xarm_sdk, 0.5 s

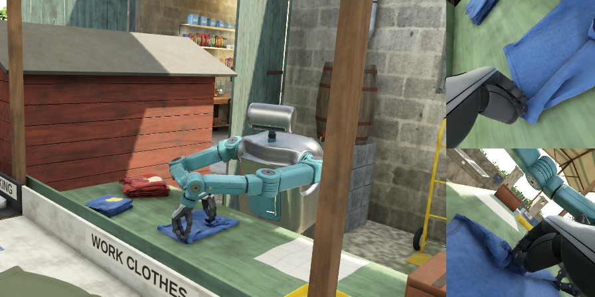R 467 -17 40, 5 51 -86, 8 85 51, 0, tips 16 47 121, 19 55 125, 4 53 124. L 658 51 28, -9 31 -95, -26 91 32, 0, tips 15 -48 120, 21 -57 125, 4 -54 124. Base. Camera 1714 1291 718, -69 -70 -20, -72 69 6
right.set_servo_cartesian([467.1, -17.1, 40.0, 149.2, 0.2, 174.2])
right.set_gripper_position(0)
right.move_thumb(15.9, 46.9, 121.2)
right.move_index(19.4, 54.5, 124.9)
right.move_middle(3.5, 53.2, 124.2)
left.set_servo_cartesian([658.1, 51.5, 28.1, 161.1, 0.2, -163.9])
left.set_gripper_position(0)
left.move_thumb(14.6, -48.0, 120.5)
left.move_index(21.1, -56.5, 124.9)
left.move_middle(4.2, -54.5, 124.0)
base.move(0.0, 0.0, 0.0)

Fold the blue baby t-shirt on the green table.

right.set_servo_cartesian([443.9, 12.9, 78.7, 156.8, 0.1, 176.1])
right.move_thumb(18.6, 63.7, 113.1)
right.move_index(19.6, 38.5, 117.4)
right.move_middle(4.4, 46.1, 120.5)
left.set_servo_cartesian([656.8, 61.6, 41.8, 167.4, 0.1, -163.9])
left.move_thumb(18.1, -62.8, 112.8)
left.move_index(19.6, -40.9, 117.7)
left.move_middle(4.7, -48.3, 120.7)
base.move(-0.1, 0.1, 0.0)
